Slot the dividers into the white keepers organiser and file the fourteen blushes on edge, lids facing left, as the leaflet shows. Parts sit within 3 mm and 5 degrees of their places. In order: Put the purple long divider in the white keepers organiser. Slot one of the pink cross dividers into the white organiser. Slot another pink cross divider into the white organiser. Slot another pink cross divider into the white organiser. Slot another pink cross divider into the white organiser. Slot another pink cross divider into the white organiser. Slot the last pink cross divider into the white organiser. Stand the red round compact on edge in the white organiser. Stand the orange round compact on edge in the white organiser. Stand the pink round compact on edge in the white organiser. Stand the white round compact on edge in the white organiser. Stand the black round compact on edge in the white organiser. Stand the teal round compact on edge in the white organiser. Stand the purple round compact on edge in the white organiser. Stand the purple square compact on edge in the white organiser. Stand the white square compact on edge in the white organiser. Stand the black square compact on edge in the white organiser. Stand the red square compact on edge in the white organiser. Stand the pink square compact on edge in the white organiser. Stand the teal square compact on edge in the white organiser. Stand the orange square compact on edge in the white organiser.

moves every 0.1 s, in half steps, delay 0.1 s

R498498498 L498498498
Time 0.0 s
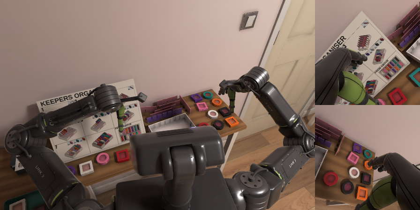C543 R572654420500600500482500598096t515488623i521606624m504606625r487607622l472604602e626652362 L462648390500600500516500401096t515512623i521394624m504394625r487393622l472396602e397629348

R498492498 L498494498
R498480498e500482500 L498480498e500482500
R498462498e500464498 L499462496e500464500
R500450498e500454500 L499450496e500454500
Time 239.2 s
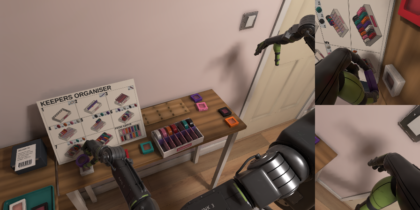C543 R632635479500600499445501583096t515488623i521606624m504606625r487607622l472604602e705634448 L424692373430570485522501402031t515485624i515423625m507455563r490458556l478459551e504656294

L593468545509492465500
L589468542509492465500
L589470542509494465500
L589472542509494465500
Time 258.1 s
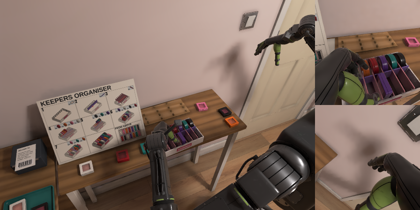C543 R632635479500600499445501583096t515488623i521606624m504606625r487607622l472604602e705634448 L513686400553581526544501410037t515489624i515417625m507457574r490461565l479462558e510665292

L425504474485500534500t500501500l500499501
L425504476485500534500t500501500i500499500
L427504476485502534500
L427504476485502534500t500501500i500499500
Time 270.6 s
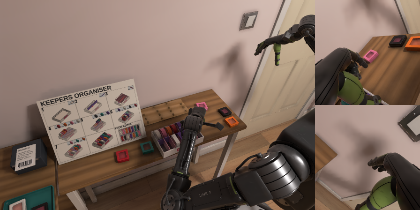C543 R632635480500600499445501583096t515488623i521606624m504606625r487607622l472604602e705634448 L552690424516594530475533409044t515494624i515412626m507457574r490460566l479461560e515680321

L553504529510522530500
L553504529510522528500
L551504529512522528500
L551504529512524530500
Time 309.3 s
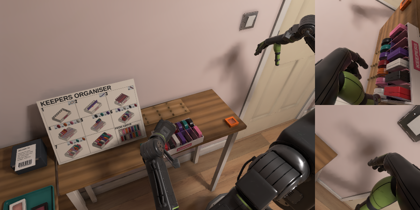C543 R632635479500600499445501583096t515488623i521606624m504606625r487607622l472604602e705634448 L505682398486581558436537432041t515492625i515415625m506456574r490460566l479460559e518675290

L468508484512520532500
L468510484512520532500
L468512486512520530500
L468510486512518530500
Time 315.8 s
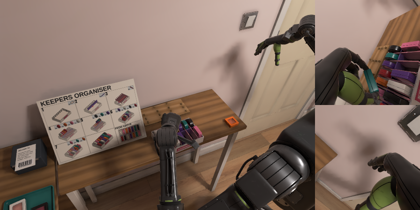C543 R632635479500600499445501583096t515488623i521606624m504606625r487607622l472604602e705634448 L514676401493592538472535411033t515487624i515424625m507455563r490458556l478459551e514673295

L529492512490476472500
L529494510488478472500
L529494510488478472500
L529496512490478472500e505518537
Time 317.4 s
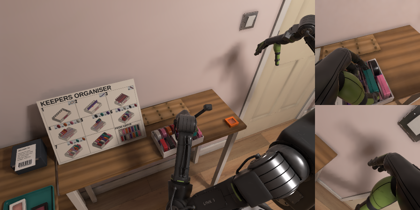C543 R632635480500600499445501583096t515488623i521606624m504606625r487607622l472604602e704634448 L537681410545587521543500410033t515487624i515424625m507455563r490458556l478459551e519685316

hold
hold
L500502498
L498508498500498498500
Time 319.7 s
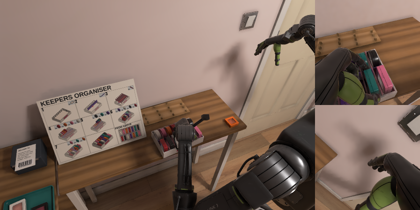C543 R632635480500600499445501583096t515488623i521606624m504606625r487607622l472604602e704634448 L537693410545586522543500410038t515491624i515419625m507455563r490458556l478459551e524688310

L500488498t500499500m500500506r500502507l501502505
L502474498m500500506r500501505l500501503
L504456501500502502500m500500505l500500503
L512458502503508508500t500501500i500499500r500500502l500500502
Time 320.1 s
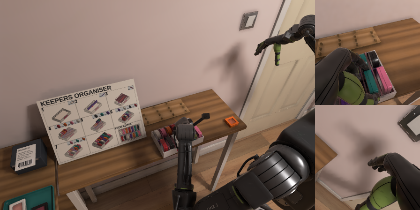C543 R632635480500600499445501583096t515488623i521606624m504606625r487607622l472604602e704634448 L537691410545586522543500410037t515489624i515418625m507456570r490460563l478460556e523688311

L524478505508516519500m500500502r500500502
L533494508511522526500i500498500
L539500511512524528500t500501500r500500501l501500501
L541502511512524530500t500502500i500498500
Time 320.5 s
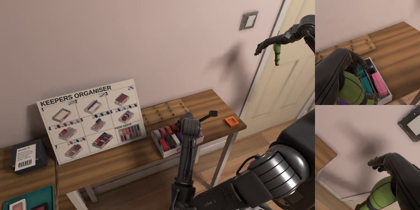C543 R632635480500600499445501583096t515488623i521606624m504606625r487607622l472604602e704634448 L542686412537591521533509406038t515490624i515417625m507456574r490459565l478460558e521686315

L543502512512522528500
L543504512510522528500i500498500l500501501
L543506512510524528500t500501500
L543504512512524528500t500502500i500498500
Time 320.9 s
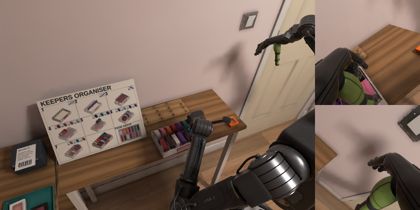C543 R632635480500600499445501583096t515488623i521606624m504606625r487607622l472604602e704634448 L550687415520595524513522403041t515492624i515415625m507456574r490460566l479461559e522687318

L543504510512524528500t500501500
L541504509510522528500t500502500
L541506509510522528500t500501500
L541506509512524528500t500502500i500498500
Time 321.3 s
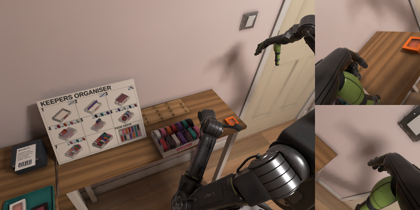C543 R632635480500600499445501583096t515488623i521606624m504606625r487607622l472604602e704634448 L559688418504595530490530405043t515493624i515413625m507456574r490460566l479461560e523688323

L541506509512524528500t500501500
L541506509510522528500i500499500
L541506509510522528500
L541506511510524528500
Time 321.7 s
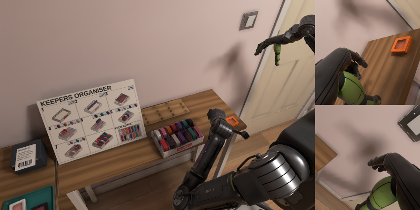C543 R632635480500600499445501583096t515488623i521606624m504606625r487607622l472604602e704634448 L568690421489592538467533411045t515494624i515412625m507456574r490460566l479461560e525689327

L541506509510524528500
L539506509512524528500
L539506509513524526500
L539506509510524528500
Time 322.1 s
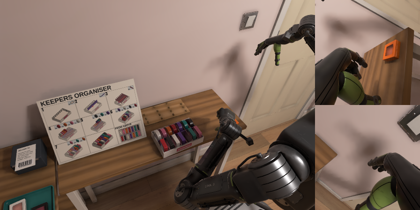C543 R632635480500600499445501583096t515488623i521606624m504606625r487607622l472604602e704634448 L576691425477585548445530422045t515494624i515412625m507456574r490460566l479461560e527690332

L539506509510522528500
L541508509510522528500
L539508509510524528500
L539508509512524528500
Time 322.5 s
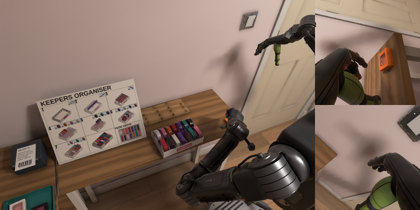C543 R632635480500600499445501583096t515488623i521606624m504606625r487607622l472604602e704634448 L585693428469575559427521435045t515494624i515412625m507456574r490460566l479461560e529690338

L537506509512524528500
L537506509511524526500
L535508509511522526500
L529506508509518521500
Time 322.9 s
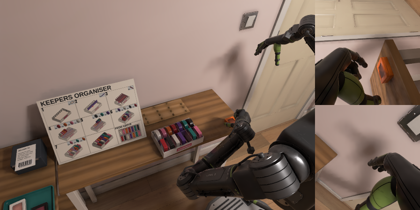C543 R632635480500600499445501583096t515488623i521606624m504606625r487607622l472604602e704634448 L593694431467562571413509451045t515494624i515412625m507456574r490460566l479461560e530688343

L522502505506512515500
L512500502503508508500
hold
hold
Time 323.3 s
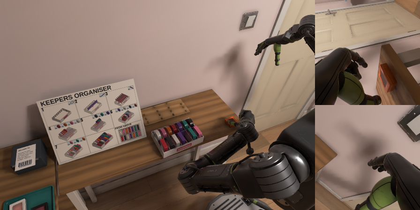C543 R632635480500600499445501583096t515488623i521606624m504606625r487607622l472604602e704634448 L598695433466554577408500460045t515494624i515412625m507456574r490460566l479461560e531687347

hold
hold
L498512498
L500526498
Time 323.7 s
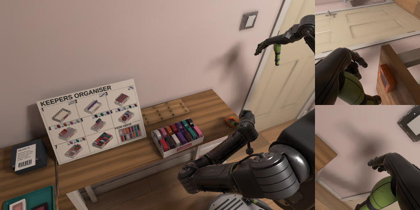C543 R632635480500600499445501583096t515488623i521606624m504606625r487607622l472604602e704634448 L598695433467554577408500461045t515494624i515412625m507456574r490460566l479461560e531687348

L500536498
L500540498
L498534498
L499520496
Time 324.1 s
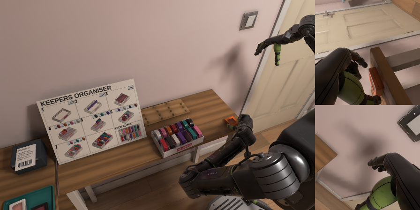C543 R632635480500600499445501583096t515488623i521606624m504606625r487607622l472604602e704634448 L598704433467554577408500460045t515494624i515412625m507456574r490460566l479461560e532689344

L500508498
L500502498
hold
Lt500495500i500506500
hold
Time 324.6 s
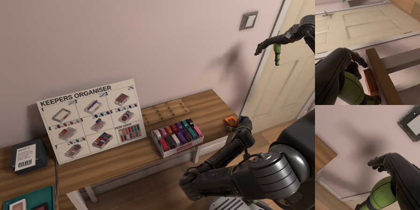C543 R632635480500600499445501583096t515488623i521606624m504606625r487607622l472604602e704634448 L598706433467554577408500461045t515494624i515412625m507456574r490460566l479461560e532690342

Li500506500
Lt500496500i500506500
Lt500496500i500505500
Li500505500
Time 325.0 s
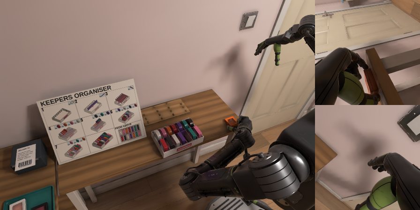C543 R632635480500600499445501583096t515488623i521606624m504606625r487607622l472604602e704634448 L598706433467554577408500461036t515489624i515419625m507456574r490460566l479461560e532690342

Lt500501500i500501500
Lt500495500i501506500m500500499l500500499
Lt500489499i501511499m500500497r500500497l501500497
Lt501485498i502514498
Lm500500497r500500497l501499497
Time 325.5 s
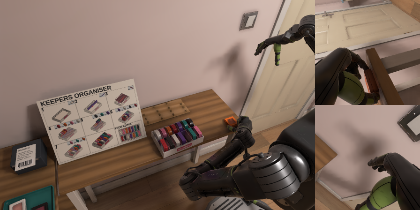C543 R632635480500600499445501583096t515488623i521606624m504606625r487607622l472604602e704634448 L598706433467554577408500461033t515487624i515423625m507456572r490460564l479461558e532690342

Lt501484498i502515497m500500497r500500497l501499497
Lm500500497
Lm500500497r500500497l500500498
Li501515498m500500497r500500497l500500498
L500496498
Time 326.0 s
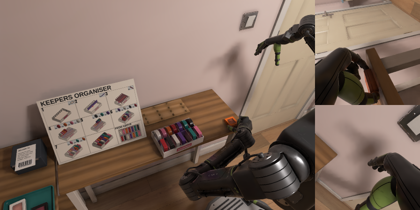C543 R632635480500600499445501583096t515488623i521606624m504606625r487607622l472604602e704634448 L598706433467554577408500461032t515487624i516423625m507456568r490460560l479460554e532690342

L500490498m500500497r500499498l500499498
L498482498
L493462495500498498500
L487444494499496496500m500499498r499499499l500499499
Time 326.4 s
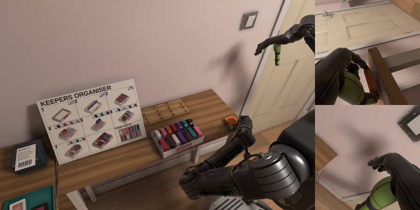C543 R632635480500600499445501583096t515488623i521606624m504606625r487607622l472604602e704634448 L598703433467555577408500460032t515487624i515423625m507456565r490459558l479459552e532690343

L479450491494488487500
L471464488491482477500
L464472485490478472500r500499499
L458472484490478470500
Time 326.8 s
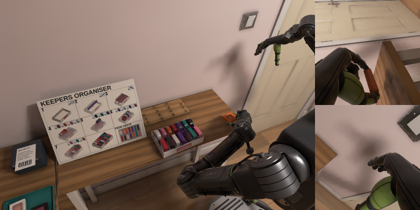C543 R632635480500600499445501583096t515488623i521606624m504606625r487607622l472604602e704634448 L593694431467562571413509451032t515487624i515423625m507455563r490458557l478459551e530688344

L456472484490478470500
L458472484490476472500
L458472484490476472500
L458472484490478472500
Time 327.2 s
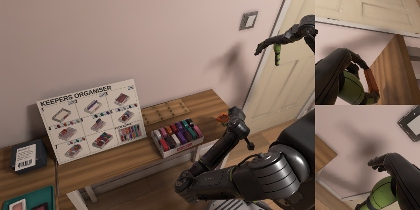C543 R632635480500600499445501583096t515488623i521606624m504606625r487607622l472604602e704634448 L584689427471575560426522436032t515487624i515423625m507455563r490458556l478459551e528688339

L456474484490478472500
L456476484490478472500
L456476484490478472500
L458478484490478472500
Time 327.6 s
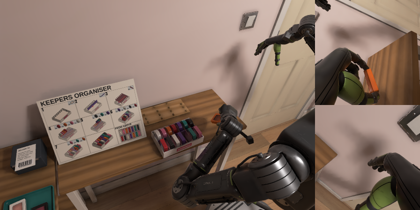C543 R632635480500600499445501583096t515488623i521606624m504606625r487607622l472604602e704634448 L574684424479585549444531423032t515487624i515423625m507455563r490458556l478459551e525687334

L458480484488478472500
L456480484490478472500
L454480484490478472500
L454484482490478472500
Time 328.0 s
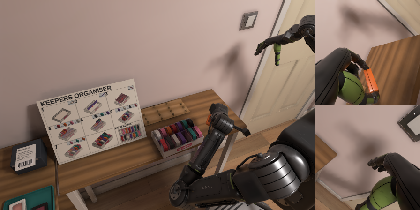C543 R632635480500600499445501583096t515488623i521606624m504606625r487607622l472604602e704634448 L565680420491592539465534413032t515487624i515423625m507455563r490458556l478459551e522686330

L456486482488478472500t502484498
L454486484488476472500
L454488484490476472500
L456490482490478472500
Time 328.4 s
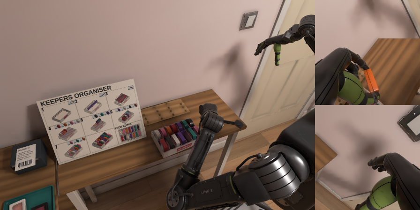C543 R632635480500600499445501583096t515488623i521606624m504606625r487607622l472604602e704634448 L556678417506595531488531406032t516487624i515423625m507455563r490458556l478459551e520684326

L456492482490478472500
L454492484490478472500
L454494482490478472500
L456494482490478472500
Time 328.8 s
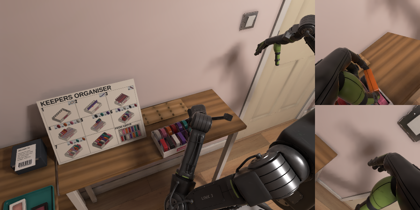C543 R632635480500600499445501583096t515488623i521606624m504606625r487607622l472604602e704634448 L547676413522594526510524403032t516487624i515423625m507455563r490458556l478459551e518683320

L454494482488478472500
L456494482488478472500
L458496484490478472500
L460500485489478474500
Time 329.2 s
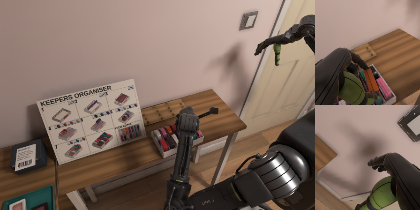C543 R632635480500600499445501583096t515488623i521606624m504606625r487607622l472604602e704634448 L538675409538590523530511405032t516487624i515423625m507455563r490458556l478459551e517682316

L464510485491482477500
L468520486492486483500
L481528489495492491500
L495530495
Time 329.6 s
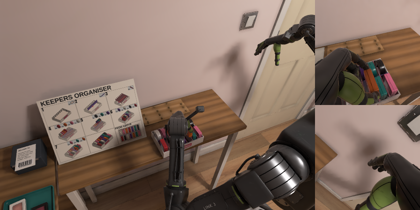C543 R632635480500600499445501583096t515488623i521606624m504606625r487607622l472604602e704634448 L531679406549584523542500409032t516487624i515423625m507455563r490458556l478459551e517682311

L500520498
L502506500502500500500
hold
L500496498500500500500
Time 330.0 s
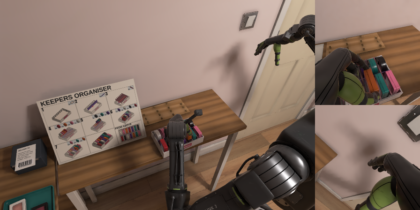C543 R632635480500600499445501583096t515488623i521606624m504606625r487607622l472604602e704634448 L531683407549584523543500410032t516487624i515423625m507455563r490458556l478459551e519683309

hold
L500498498
L500504498498500500500
L500510500496500499500
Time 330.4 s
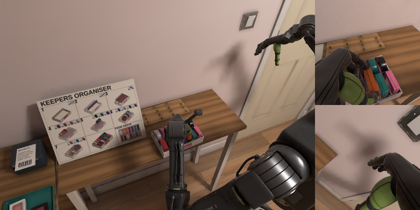C543 R632635480500600499445501583096t515488623i521606624m504606625r487607622l472604602e704634448 L531682406549584523543499410032t516487624i515423625m507455563r490458556l478459551e519683309

L500520500496502499500
L500530500
L500536498
L500536498
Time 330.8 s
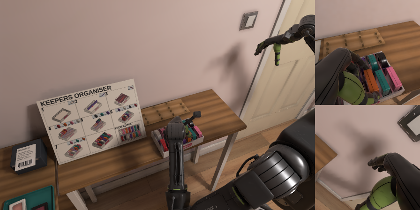C543 R632635480500600499445501583096t515488623i521606624m504606625r487607622l472604602e704634448 L530688407550584520542497409032t516487624i515423625m507455563r490458556l478459551e520684308

L500526498
L500514498
hold
hold
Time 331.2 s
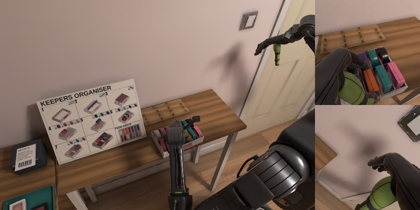C543 R632635480500600499445501583096t515488623i521606624m504606625r487607622l472604602e704634448 L530693407550584520542497409032t516487624i515423625m507455563r490458556l478459551e522686306

hold
Lt500488499i500511498
Lt500496500i500504500
Lt500501500i500499500
Lt500503500i500497500
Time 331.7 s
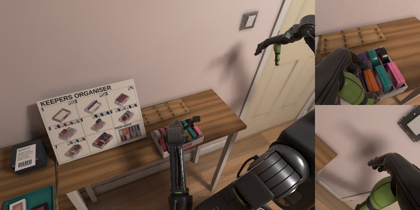C543 R632635480500600499445501583096t515488623i521606624m504606625r487607622l472604602e704634448 L530693407550584520542497409034t516488624i515423625m507455563r490458556l478459551e522686306

Lt500503500i500496500
Li500497500
hold
Li500498500
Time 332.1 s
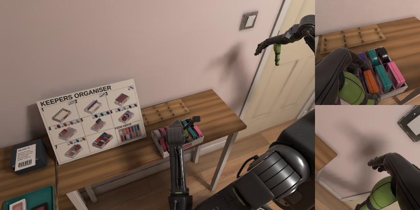C543 R632635479500600499445501583096t515488623i521606624m504606625r487607622l472604602e704634448 L530693407550584520542497409038t516491624i515419625m507455563r490458556l478459551e522686306

hold
L500492498i501500500
L500482500i500501500
L496464499498500502500t500499500i500499500m500500502r500501501l500501501
L490452499496500503500t500498500m500501505r500501504l501502503
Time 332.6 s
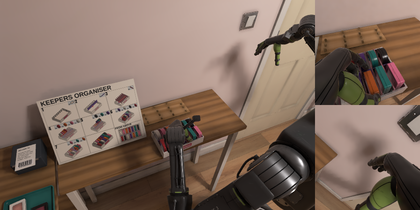C543 R632635479500600499445501583096t515488623i521606624m504606625r487607622l472604602e704634448 L530692407550584520542497409039t516491624i516419625m507455563r490458556l478459551e522685307

L489462505488502513500m500502507l500502505
L491482509479504521500m500501507r500501507
L490492513475504525500t499499500m500500506l500500502
L490496515475504525500r500501505l501500502
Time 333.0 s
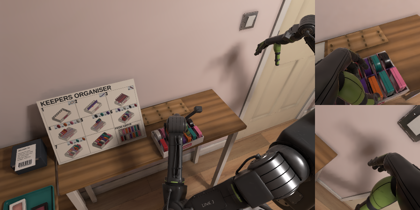C543 R632635479500600499445501583096t515488623i521606624m504606625r487607622l472604602e704634448 L528685408542590511541493409037t516490624i515418625m507457570r490459561l478461555e515680315

L492496515474504527500r500500502
L492496515474504527500m500500501l500500502
L492496515476504525500l500500502
L490498513477504523500e489468553
